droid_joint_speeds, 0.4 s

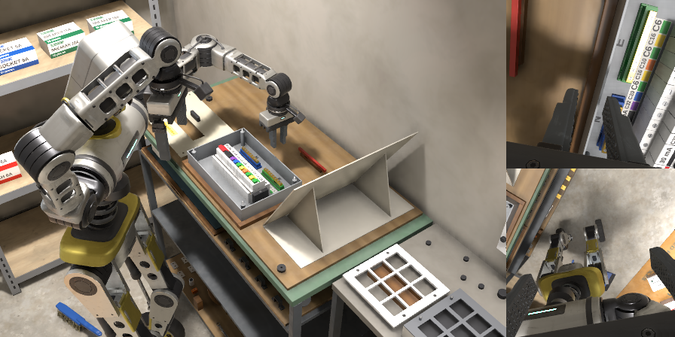R joints 168 28 -122 81 -27 114 -133, 298 -167 533, 0 0 -100, 0 -100 0, 110. L joints 96 68 -99 100 92 -86 -15, 433 359 125, 0 0 -100, -72 -70 0, 26. Torso joints 469. Base. Camera 664 -1083 1281, -16 74 -66, 98 19 -3

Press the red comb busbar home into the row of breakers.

[0.00, -0.01, 0.00, -0.02, 0.00, 0.01, 0.00, 0.00, -0.12, -0.87, 0.01, -1.42, 0.13, 0.05, -0.55, 0.77, -0.003, 0.000, 0.000, 0.000]
